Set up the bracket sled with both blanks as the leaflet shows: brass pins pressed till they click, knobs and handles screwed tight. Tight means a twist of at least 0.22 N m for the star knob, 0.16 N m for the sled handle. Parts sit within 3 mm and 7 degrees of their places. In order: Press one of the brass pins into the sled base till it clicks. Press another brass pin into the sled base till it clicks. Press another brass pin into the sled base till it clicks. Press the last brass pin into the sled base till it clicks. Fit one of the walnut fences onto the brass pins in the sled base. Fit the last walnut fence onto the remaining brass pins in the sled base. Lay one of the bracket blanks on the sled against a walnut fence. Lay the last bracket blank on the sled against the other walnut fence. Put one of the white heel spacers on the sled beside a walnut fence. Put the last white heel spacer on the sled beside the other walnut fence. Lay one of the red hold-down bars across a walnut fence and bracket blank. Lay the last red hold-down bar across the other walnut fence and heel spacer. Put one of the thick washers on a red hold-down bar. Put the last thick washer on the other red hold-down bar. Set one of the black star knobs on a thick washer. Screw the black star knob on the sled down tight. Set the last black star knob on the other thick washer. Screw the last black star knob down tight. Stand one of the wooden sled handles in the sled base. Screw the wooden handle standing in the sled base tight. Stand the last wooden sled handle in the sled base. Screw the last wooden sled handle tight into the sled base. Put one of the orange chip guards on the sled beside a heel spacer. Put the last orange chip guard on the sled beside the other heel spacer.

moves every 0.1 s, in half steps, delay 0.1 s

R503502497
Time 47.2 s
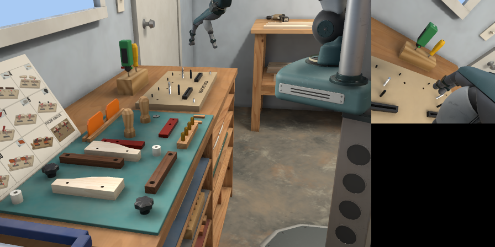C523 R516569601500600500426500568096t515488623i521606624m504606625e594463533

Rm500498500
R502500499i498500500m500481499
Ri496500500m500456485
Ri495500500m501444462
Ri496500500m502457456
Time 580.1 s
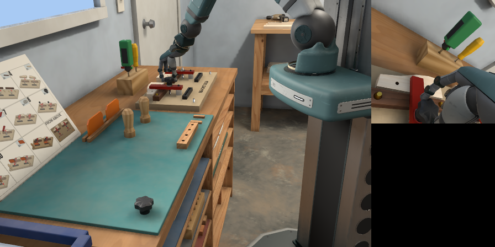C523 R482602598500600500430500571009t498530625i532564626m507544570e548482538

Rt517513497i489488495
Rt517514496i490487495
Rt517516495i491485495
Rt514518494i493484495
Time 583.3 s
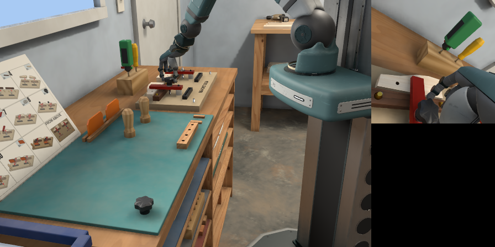C523 R482602597500600500430500571023t504521625i526574626m507544570e548482538

Rt498513500i502488499
Rt509516500i494485498
Rt513517499i490484496
Rt515511500i492487496
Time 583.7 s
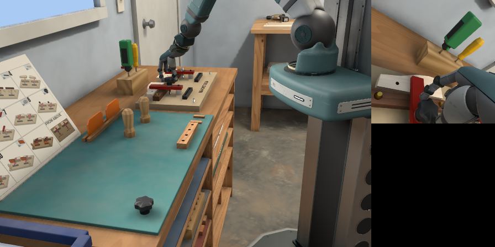C523 R482602597500600500430500571008t497531625i534563626m507544570e548482538

Ri491487496
Rt516510498i491488495
Rt516512497i490488495
Rt517513497i490488495
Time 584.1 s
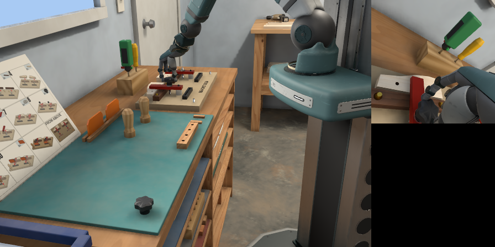C523 R482602597500600500430500571011t499529625i530566626m507544570e548482538

Rt517514496i490487495
Rt517516495i492485495
Rt515518494i494484495
Ri497483496
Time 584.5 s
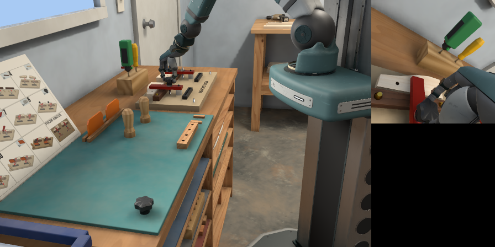C523 R482602597500600500430500571019t511524625i519571626m507544570e548482538

Rt504500500i496502500
Rt503497500i498504500
Rt501496500i499504500
Rt495498500i506502500
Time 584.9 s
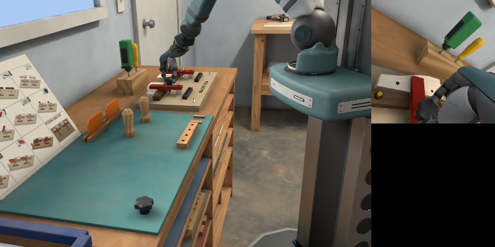C523 R482602597500600500430500571023t516522625i514574626m507544570e548482538

Rt485502500i514498500
Rt479507500i519493500
Rt482510499i516491500
Rt494512499i507489499
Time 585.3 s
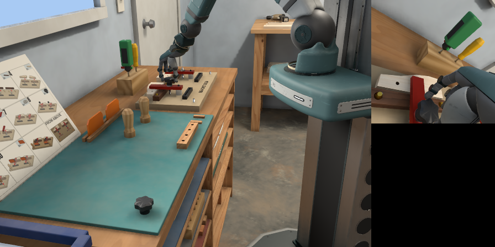C523 R482602597500600500430500571020t499523625i530571626m507544570e548482538

Rt506515500i497486498
Rt513517500i491484496
Rt515511500
Rt515511500i491488496
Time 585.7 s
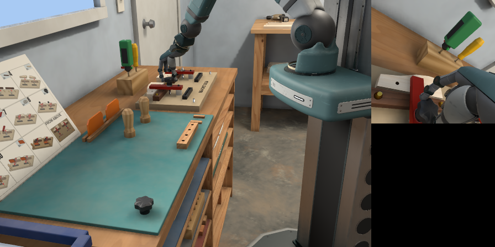C523 R482602597500600500430500571008t497531625i533564626m507544570e548482538

Rt515510499
Rt515511498i490488495
Rt516512497i490488495
Rt517514496i490487495
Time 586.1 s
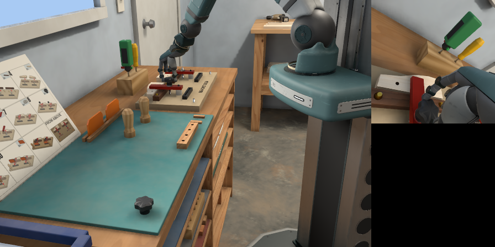C523 R481602597500600500430500571012t500528625i529566626m507544570e548482538

Rt517515495i491486495
Rt517517495i493484495
hold
Rt508500500i496501500
